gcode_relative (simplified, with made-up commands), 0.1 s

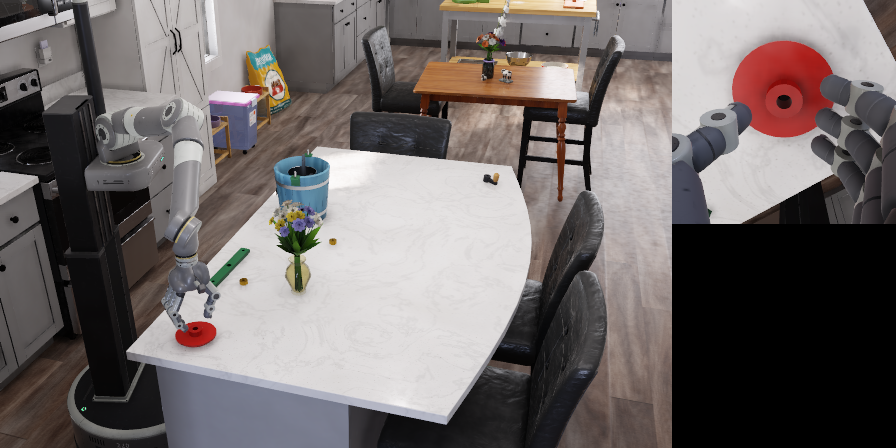R 412 -574 74, 0 0 -100, -85 -53 0, 56, tips 0 -41 176, 30 38 178, 0 38 178, -30 38 178. Base. Camera 918 -2247 1234, -5 89 -46, 100 5 -1

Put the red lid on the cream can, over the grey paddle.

G91 G1 X0.1 Y-1.1 Z-8.2 A0.0 B0.0 C0.0 S56.4
